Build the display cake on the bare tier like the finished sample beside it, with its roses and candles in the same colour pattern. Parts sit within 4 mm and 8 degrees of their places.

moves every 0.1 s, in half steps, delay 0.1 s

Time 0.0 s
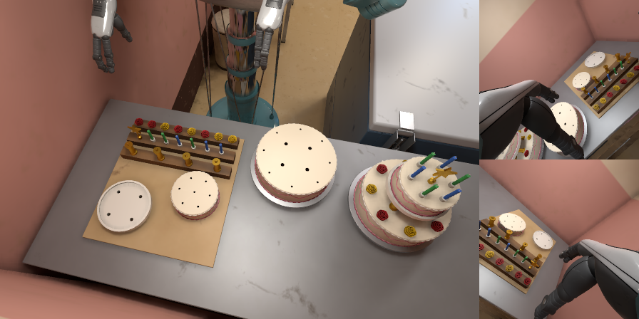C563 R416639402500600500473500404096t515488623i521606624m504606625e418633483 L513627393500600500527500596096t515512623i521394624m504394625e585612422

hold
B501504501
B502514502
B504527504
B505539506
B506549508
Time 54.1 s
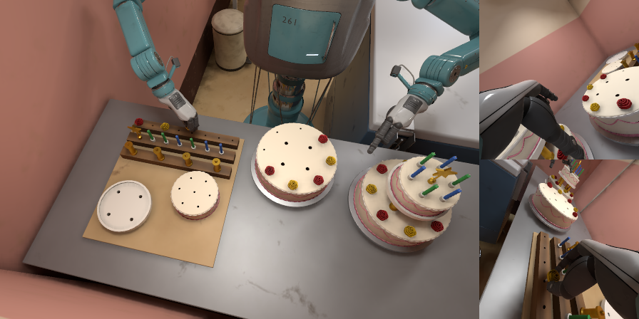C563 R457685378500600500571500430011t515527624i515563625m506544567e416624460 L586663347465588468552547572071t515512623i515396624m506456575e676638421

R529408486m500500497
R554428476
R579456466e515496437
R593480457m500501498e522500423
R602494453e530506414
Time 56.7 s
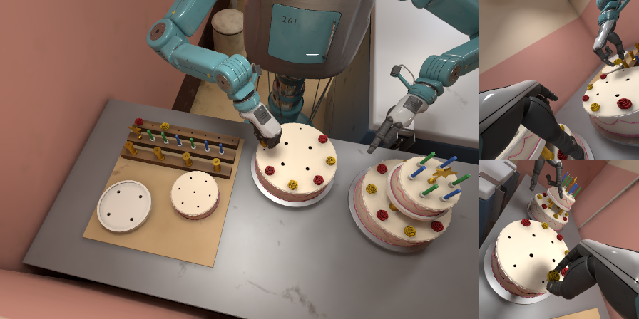C563 R515672352500600500571500430012t515527624i515563625m506545563e450648417 L587663347465588468552547572071t515512623i515396624m506456575e676638421

Re548558505
R502500500e554554506
Re552544506
R500500500
hold
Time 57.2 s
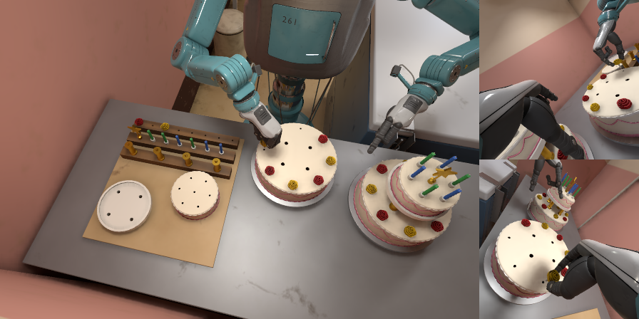C563 R515672352500600500571500430012t515527624i515563625m506545563e462660418 L587663347465588468552547572071t515512623i515396624m506456575e676638421

hold
hold
hold
R502506500
R502512500
R500518500t502514496i502488496
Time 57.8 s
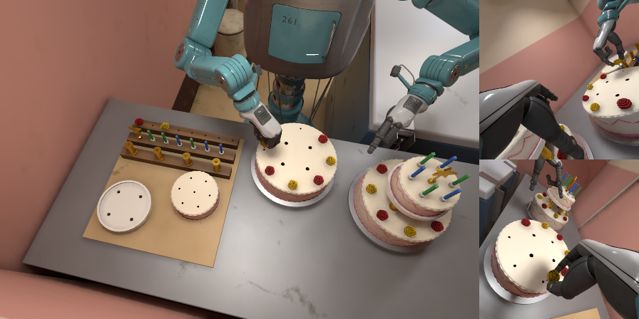C563 R515673352500600500571500430012t515527624i515563625m506545563e462660419 L587663347465588468552547572071t515512623i515396624m506456575e676638421

R500518500
R500524500
R500526500
R500526500
R500520500
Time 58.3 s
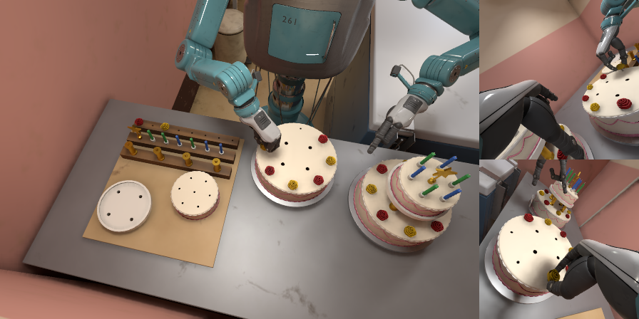C563 R515679352500600500571500430012t515528624i516564625m506545563e461662421 L586663347465588468552547572071t515512623i515396624m506456575e676638421

R500512500
hold
hold
hold
Rt501507499i501493499
Rt500499500i500499500
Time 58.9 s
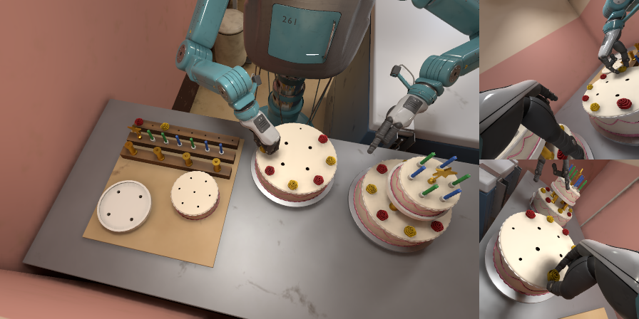C563 R515681352500600500571500430012t515528624i516564625m506545563e461663421 L586663347465588468552547572071t515512623i515396624m506456575e676638421

Ri500501500
Rt500499500i500501500
R500488500t500499500i500502500
R496474502t500498500i500503500
R483464507t500494500i500507500m500499504
R467466512t500495500m500498507
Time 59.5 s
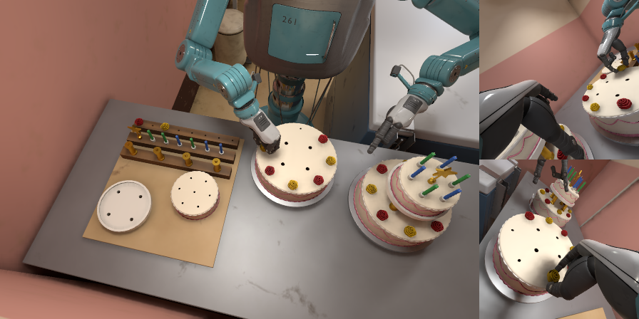C563 R514677353500600500571500430017t515525624i515568626m506544563e460661421 L587663347465588468552547572071t515512623i515396624m506456575e676638421

R453478515500504500500m500499509e475500514
R440492520500508500500
R424502527500512500500m500501505
R405504533500512500500
R395504537500512500500
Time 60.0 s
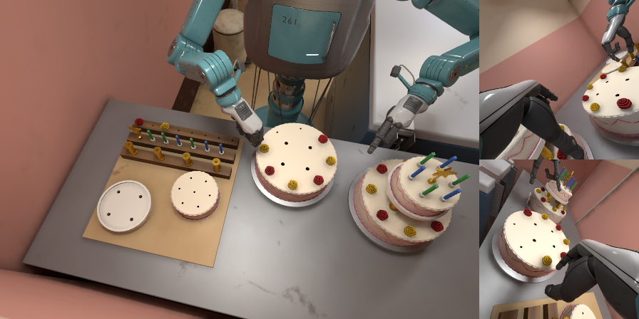C563 R499674358500600500566500425023t515520624i515573626m506543573e449662430 L587663347465588468552547572071t515512623i515396624m506456575e676638421

R393506536502512500500
R393506534502512500500
R395506535500512500500
R393504536500512500500
R393504536502512500500
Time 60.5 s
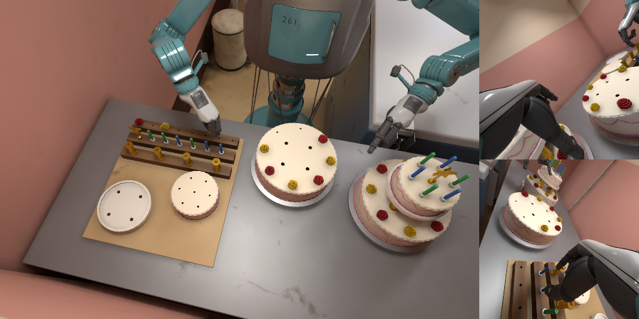C563 R470675368500600500558499418023t515520624i515573626m506544574e435660448 L586663347465588468552547572071t515512623i515396624m506456575e676638421

R393506536502512502500e467484564
R395506537500514502500
R395506537500514500500
R393506536500512500500
R393506536502512500500
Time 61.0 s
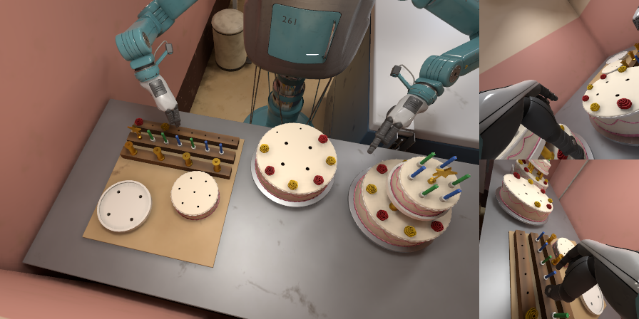C563 R442676377500600500548499412023t515520624i515573626m506544574e427655464 L587663347465588468552547572071t515512623i515396624m506456575e676638421

R395504535502512502500
R403504533500512502500
R414504530500510500500
R436504522500508500500
R459502513
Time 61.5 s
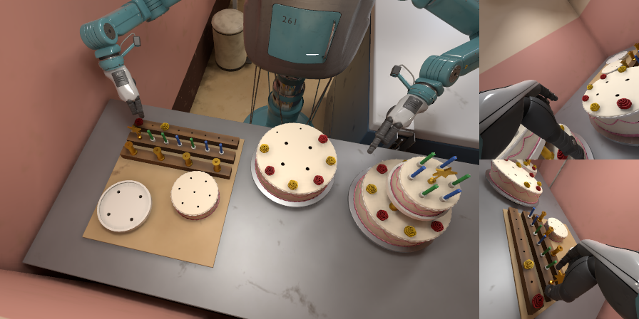C563 R416677386501600500539499408023t515520624i515573626m506544574e424650472 L586663347465588468552547572071t515512623i515396624m506456575e676638421

R481502507502502502500
hold
hold
R502500500500500500500
hold
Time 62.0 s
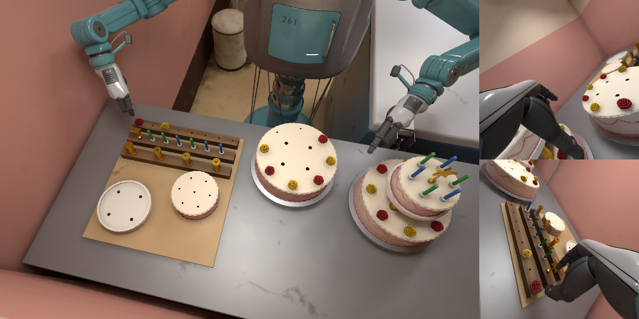C563 R413678387500600500537500407023t515520624i515573626m506544574e424649473 L587663347465588468552547572071t515512623i515396624m506456575e676638421

R500510500
R500526500
R500550500
R498568502
R498572502500502500500
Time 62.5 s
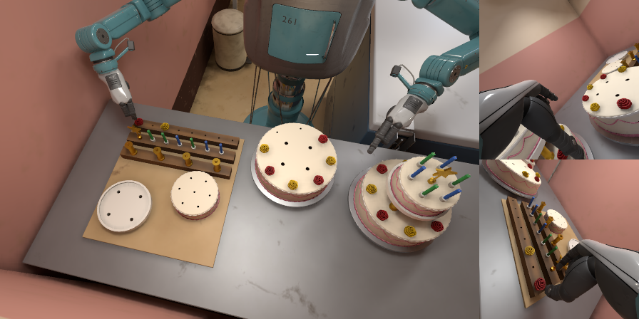C563 R412687388500600500537500407023t515520624i515573626m506544574e426653473 L587663347465588468552547572071t515512623i515396624m506456575e676638421

R500562500t500503500i500496500
R500544500t500508500i500490500
R500528500t500512500i500487500
R500514500t500511500i500493499
Rt500502500
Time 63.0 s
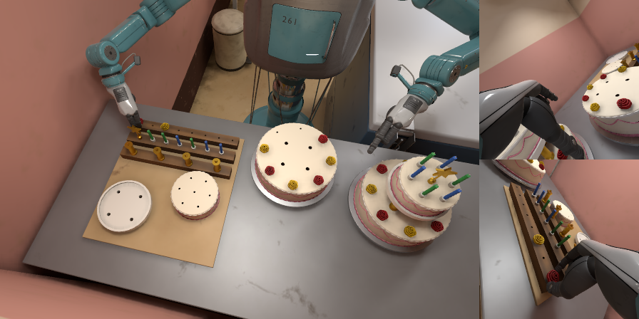C563 R412697388500600500536500407012t515527625i515565626m506544574e428657474 L587663347465588468552547572071t515512623i515396624m506456575e676638421

Rt501503499i501492498m500500499
Rt501508497i502487496m500500497
Rt501512496i502485495
R500498502i502486496m500500497
R500488502t501514496i502486496m500500497
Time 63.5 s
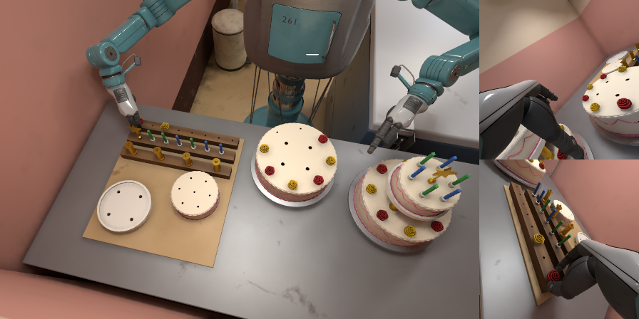C563 R412698388500600500537500407012t515527624i515563625m506544571e428657474 L587663347465588468552547572071t515512623i515396624m506456575e676638421

R500472502m500500497e498496500
R500448500t501513497m500500497
R500428500
R502408500m500500497
R508400499
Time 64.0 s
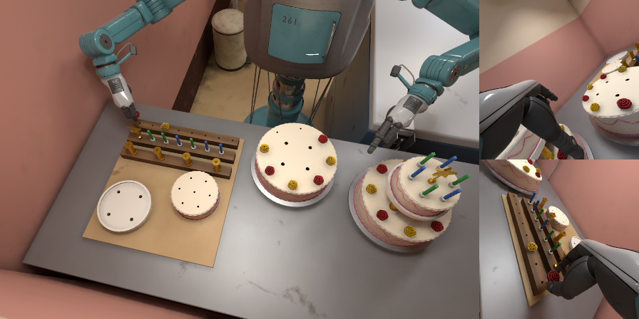C563 R413683388500600500536500407012t515527624i515563625m507544567e425652473 L586663347465588468552547572071t515512623i515396624m506456575e676638421

R530408494500498500500
R557428490500496500500m500500497
R583456486500490500500
R602480481500486498500
R610494480500486498500
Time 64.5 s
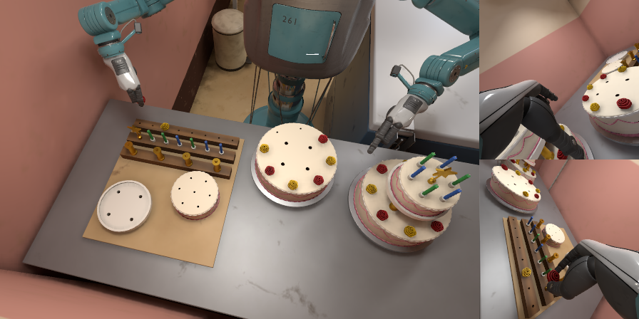C563 R426667385499600500541500409012t515527624i515563625m507544563e423647471 L587663347465588468552547572071t515512623i515396624m506456575e676638421

R610498480500488498500
R610500480500488498500
R610502480498488500500
R610502480498488500500
R610500480500488498500e530528438
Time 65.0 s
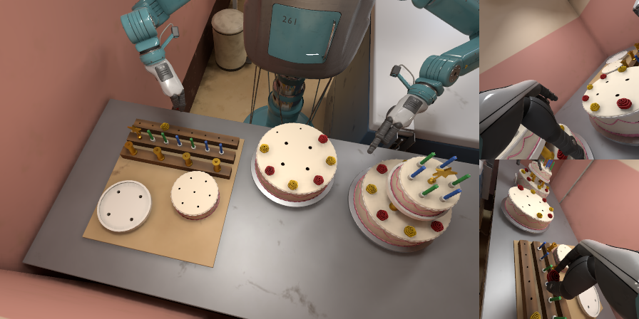C563 R459666379499600500552500415012t515527624i515563625m507544563e427653458 L586663347465588468552546572071t515512623i515396624m506456575e676638421

R610500480500488498500e537528432
R610500480500488500500e539524433
R610500482500488500500e545520431
R610500482500488498500
R610500480500488498500
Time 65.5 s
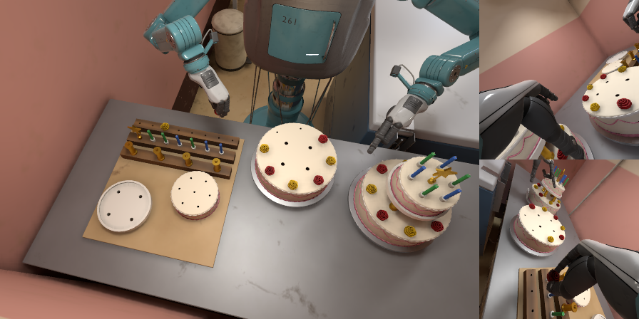C563 R488667374500600500561501421012t515527624i515563625m507544563e438659440 L587663347465588468552546572071t515512623i515396624m506456575e676638421

R610500480500488500500
R610500480500488500500
R606500481498488498500
R593500485498490498500
R577502487500492500500
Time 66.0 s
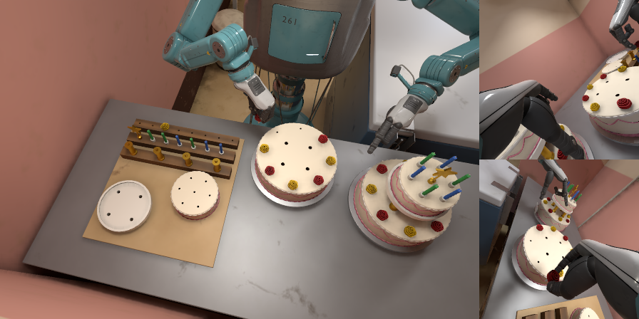C563 R516667369500600500569500428012t515527624i515563625m507544563e455660423 L587663347465588468552546572071t515512623i515396624m506456575e676638421

R555508490500494500500
R537516493
R522524498498498498500
R510526499
R502518500
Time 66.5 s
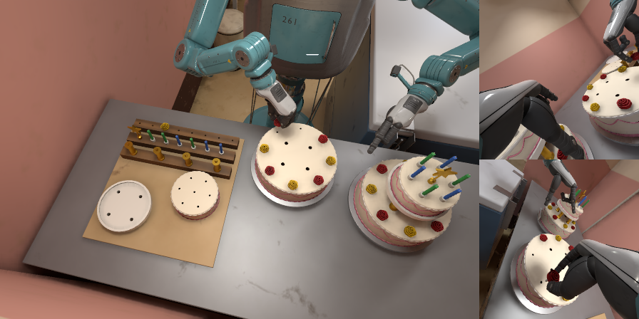C563 R526671367500600500571500430012t515527624i515563625m507544563e461662421 L586663347465588468552547572071t515512623i515396624m506456575e676638421

hold
R500502500
hold
hold
R500504498
R500510498500500498500
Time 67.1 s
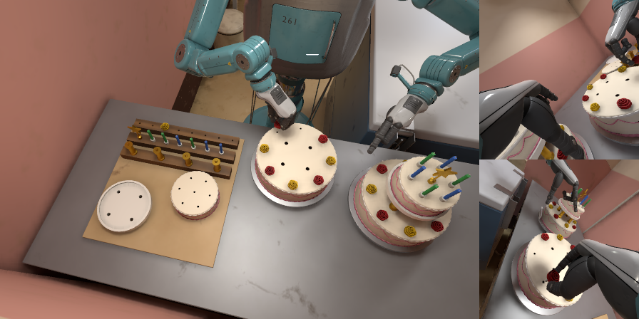C563 R526672367500600500571500430012t515527624i515563625m507544563e461663421 L587663347465588468552547572071t515512623i515396624m506456575e676638421

R500516500
R500520500
R500524500
R500526500
R500526500
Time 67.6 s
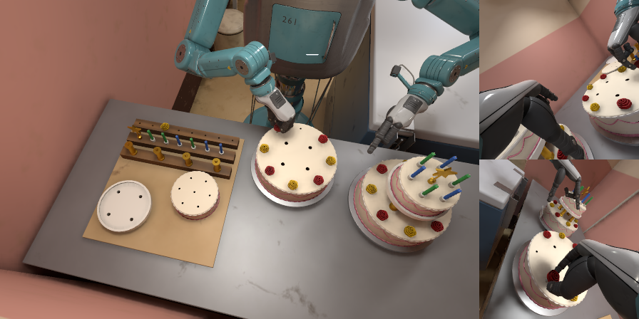C563 R526677367501600500571499430012t515527624i515563625m507544563e460665424 L587663347465588468552547572071t515512623i515396624m506456575e676638421

R500522500
R500512500
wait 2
R500502500t501507498i501493498
Rt500499500i500499500
Ri500501500
R500498500t500499500i500502500
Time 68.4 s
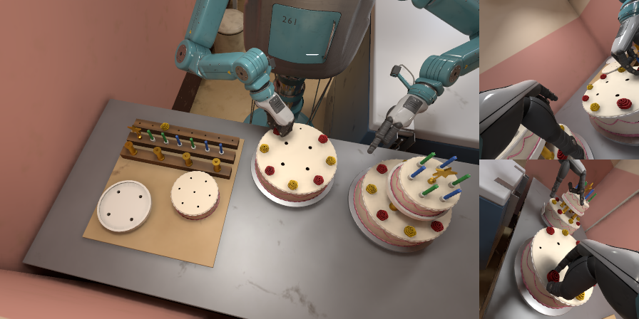C563 R526681367501600500571499430014t515525624i515564626m507544563e460666426 L587663347465588468552547572071t515512623i515396624m506456575e676638421

R498488500t500498500i500502500
R494474502t500497500i500503500
R476464504t500493500i500508500m500499504
R451464507t500496500i500507500m500500506
R423478513m500501507
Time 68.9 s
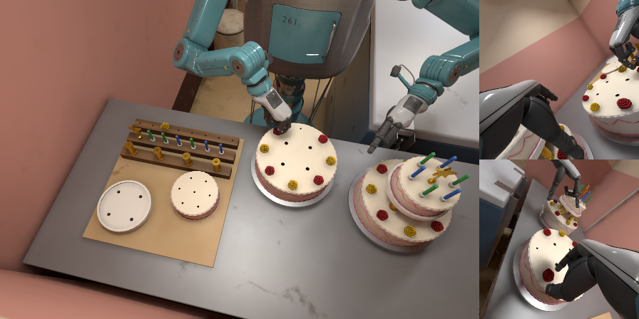C563 R520674368501600500571499430023t515520624i515572626m507543566e456663425 L587663347465588468552547572071t515512623i515396624m506456575e676638421

R403496517m500500506e441496546
R392504518m500500505
R388506518
R388506518
R388506518502500502500m499500501
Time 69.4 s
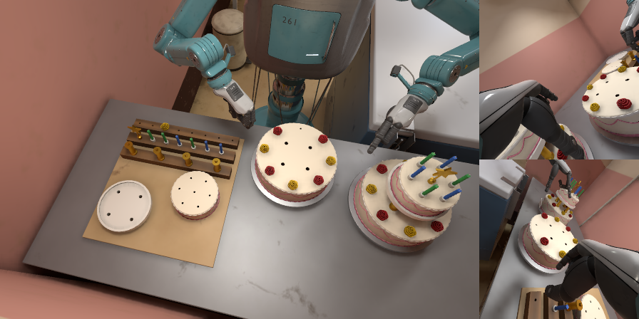C563 R493674373501600499571499430024t515520624i515573626m507544573e439661441 L586663347465588468552547572071t515512623i515396624m506456575e676638421

R388506518
R388506518
R388508520
R388506518
R388506518e477476546
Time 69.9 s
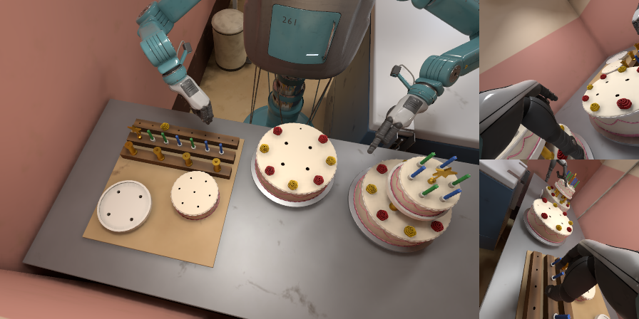C563 R463676378501600500571500430024t515520624i515573626m506544574e427653457 L586663347465588468552547572071t515512623i515396624m506456575e676638421

R390506518
R399506517500498502500
R409506516
R433504511
R457502507
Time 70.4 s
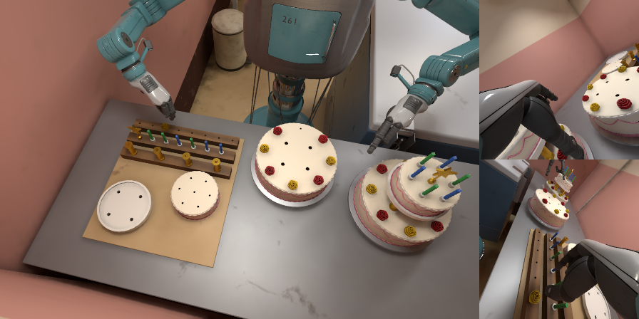C563 R438677382500600500572500431024t515520624i515573626m506544574e424648464 L586663347465588468552547572071t515512623i515396624m506456575e676638421

R480502503
hold
hold
hold
hold
R502510500
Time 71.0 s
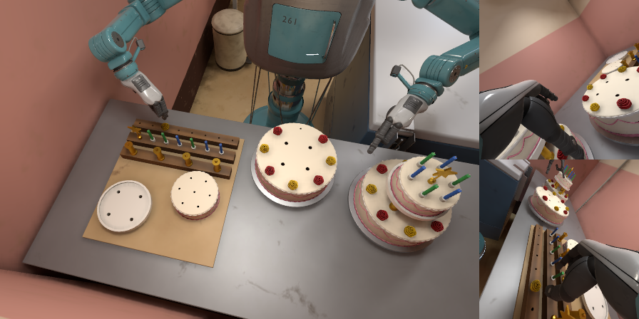C563 R435678382500600500572500431024t515520624i515573626m506544574e423648465 L586663347465588468552547572071t515512623i515396624m506456575e676638421

R502526502500502500500
R500550502
R500566502
R502570502
R500564500500502500500t501503500i500496500
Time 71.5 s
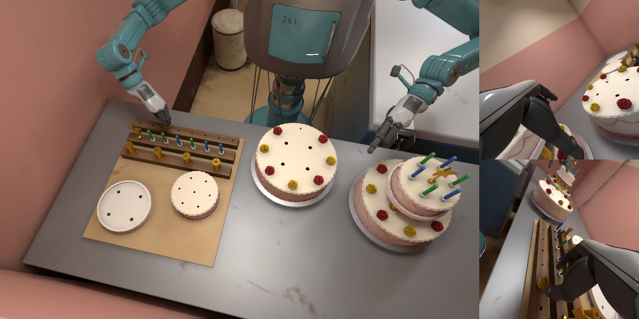C563 R435691383500600500571500430024t515520624i515573626m506544574e426652467 L586663347465588468552547572071t515512623i515396624m506456575e676638421

R500546500t501508500i500491500
R500528500t500512500i500487500
R500512500t500511500i500488500
R500504500t500504500i500497499
Rt500503499i501494498
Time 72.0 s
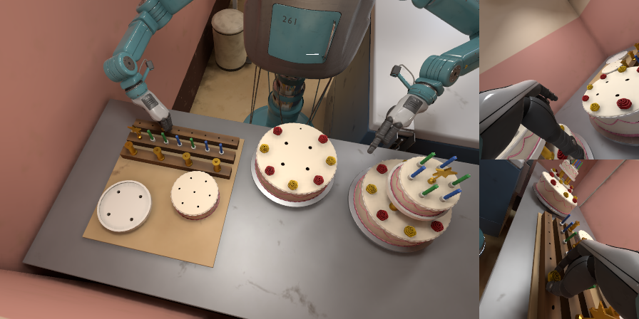C563 R435697383500600500571500429012t515527625i515565627m506544574e427655467 L587663347465588468552547572071t515512623i515396624m506456575e676638421

Rt501508497i502489496m500500497
Rt501512496i502486495
R500500500i502487496
R500488500t501514496i502487496m500500497
R500472500m500500497
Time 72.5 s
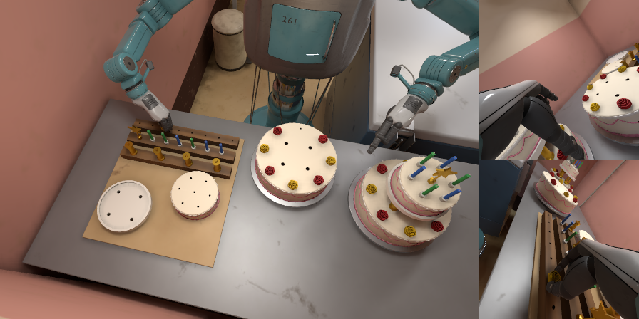C563 R435697383500600500571500429012t515527624i516563625m506544571e427655467 L586663347465588468552547572071t515512623i515396624m506456575e676638421

R500450500m500500497
R500430500m500500497
R502410500
R508400499m500500497
R530408496
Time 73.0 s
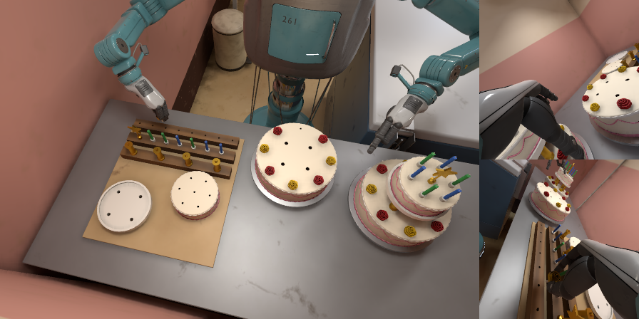C563 R436677383500600500571500429012t515527624i516563625m506544566e423648465 L586663347465588468552547572071t515512623i515396624m506456575e676638421

R555426494t502513497m500500497
R581456492
R601480489
R609494488t502514496m500501499
R609498486
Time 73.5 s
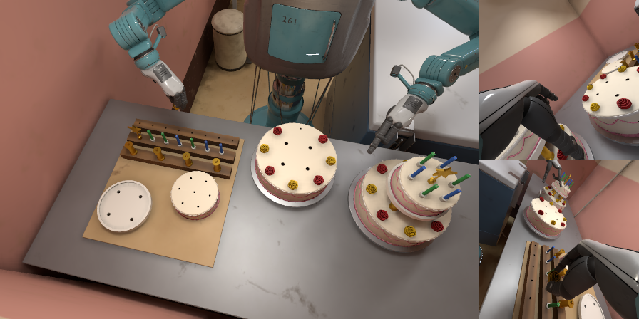C563 R458666380499600500571501429012t515527624i516563625m506544563e425648458 L587663347465588468552546572071t515512623i515396624m506456575e676638421

R611500488
R611500488
R609500488
R609500488
R609500488
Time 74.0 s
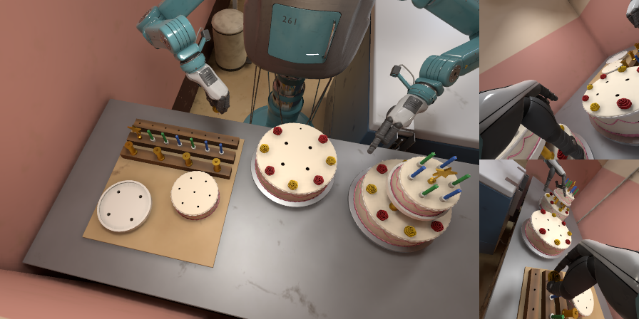C563 R487666377500600500571500429012t515527624i516563625m506545563e434655442 L586663347465588468552546572071t515512623i515396624m506456575e676638421

R609500488500498500500
R611500488e567522433
R611500488
R609500488
R609500488
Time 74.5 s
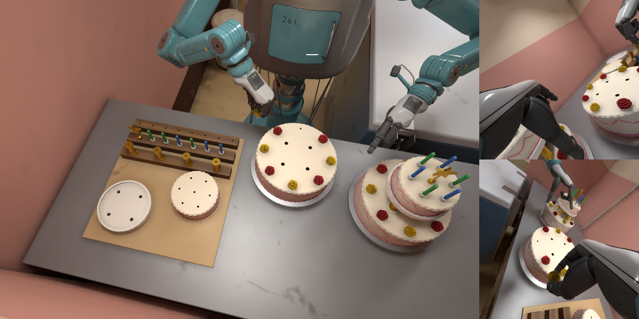C563 R517666374499600501571501430012t515527624i516563625m506545563e452659424 L587663347465588468552546572071t515512623i515396624m506456575e676638421

R609500488
R605500487
R589508490
R567518493e534490478
R538526497e507494490
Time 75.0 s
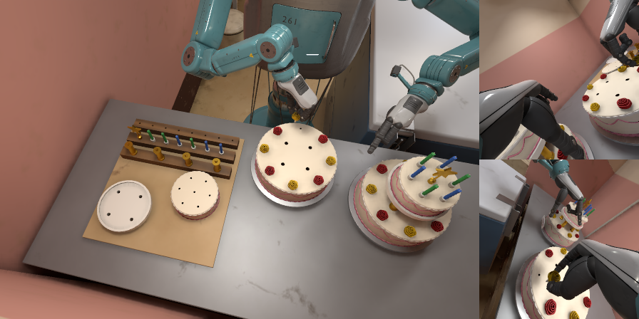C563 R542668371499600501571501430012t515527624i516563625m506545563e469658413 L587663347465588468552547572071t515512623i515396624m506456575e676638421

R514526499
R502518500
R500506500
hold
hold
R502506500
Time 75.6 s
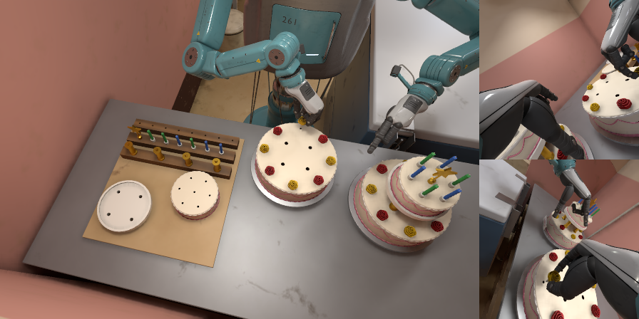C563 R544672371500600500571500430012t515527624i516563625m506545563e469658414 L587663347465588468552547572071t515512623i515396624m506456575e676638421

R502512500
R502516500
R500518500
R500524500
R500526500
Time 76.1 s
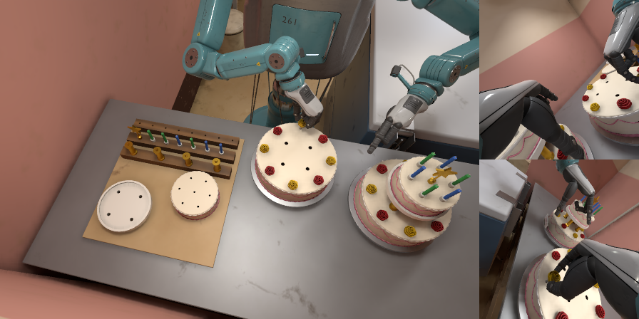C563 R544677371500600500571501430012t515527624i516563625m506545563e469661415 L587663347465588468552547572071t515512623i515396624m506456575e676638421

R500526500
R500522500
R500514500
hold
hold
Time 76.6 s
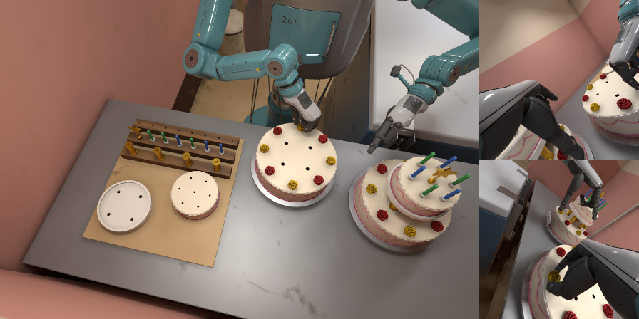C563 R544681371500600500571500430012t515527624i516563625m506545563e468662417 L587663347465588468552547572071t515512623i515396624m506456575e676638421

Rt502512497i501489497
Rt501505499i500495499
Rt500499500i500501500
R500500500
R500490500t500498500i500502500
R496478498t500498500i500502500
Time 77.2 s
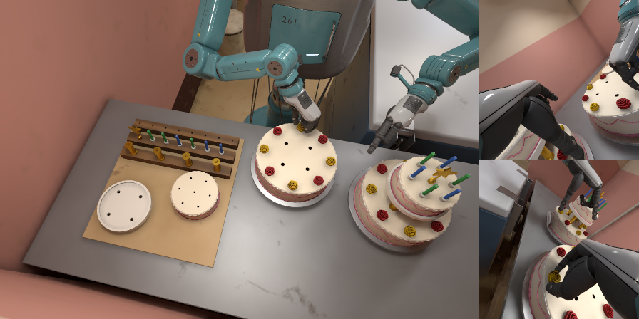C563 R544680371500600500571501430015t515525624i515565625m506545563e468662417 L586663347465588468552547572071t515512623i515396624m506456575e676638421

R484466493t500495500i500505500m500500501
R467462488t500498500i500504500m500500503
R442476476500502500500m500500506
R422494468500504500500t500501500m500500506
R410504464500504500500
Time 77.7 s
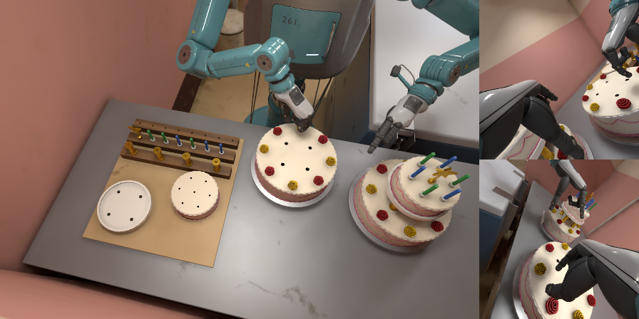C563 R533674366500600500570500429020t515523624i515570626m506545568e461658417 L587663347465588468552547572071t515512623i515396624m506456575e676638421

R407506461500504500500m500498505
R407508461500506500500m500499504
R407508461500506500500m500499504
R404508463500504500500
R404508463500504500500
